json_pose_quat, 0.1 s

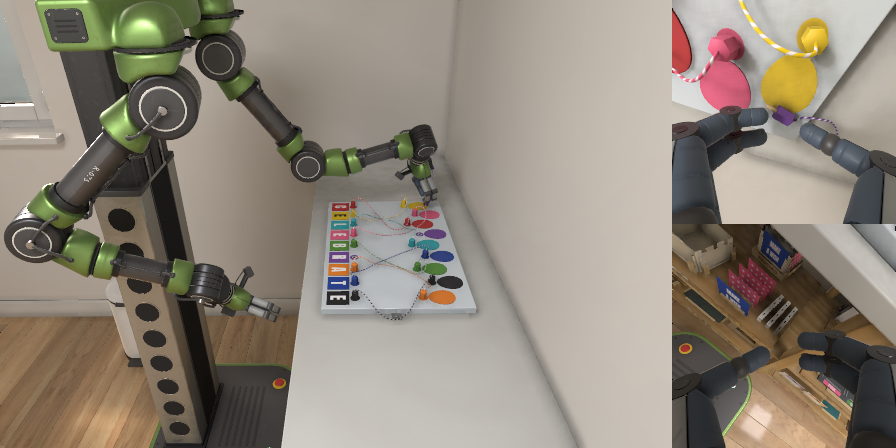R 212 -126 800, 74 20 -64, 57 -69 44, 25, tips 0 -21 130, 12 21 131, -12 21 130. L 664 330 903, 23 -1 -97, -27 96 -8, 29, tips 0 23 129, 12 -22 131, -12 -23 131. Base. Camera 418 -1103 1629, -3 87 -50, 100 2 -3
{"right": {"position": [0.212, -0.126, 0.800], "rotation": [0.074, 0.819, 0.386, 0.419], "gripper": 0.025, "thumb": [0.000, -0.021, 0.130], "index": [0.012, 0.021, 0.131], "middle": [-0.012, 0.021, 0.130]}, "left": {"position": [0.664, 0.330, 0.903], "rotation": [0.115, -0.142, 0.983, -0.023], "gripper": 0.029, "thumb": [0.000, 0.023, 0.129], "index": [0.012, -0.022, 0.131], "middle": [-0.012, -0.023, 0.131]}, "base": [0.000, 0.000, 0.000]}

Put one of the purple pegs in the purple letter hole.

{"right": {"position": [0.212, -0.126, 0.801], "thumb": [0.000, -0.022, 0.130]}, "left": {"position": [0.663, 0.330, 0.905], "rotation": [0.163, -0.241, 0.956, -0.034], "gripper": 0.030, "thumb": [0.000, 0.024, 0.129], "index": [0.012, -0.023, 0.131]}}
